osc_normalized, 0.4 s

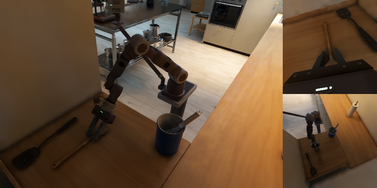R 622 -160 18, 71 -1 -71, -2 -100 0, 37. Camera 931 341 730, -64 -46 -62, -61 79 5

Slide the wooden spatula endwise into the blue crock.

[0.001, 0.002, 0.001, 0.000, 0.000, 0.000, 1.00]
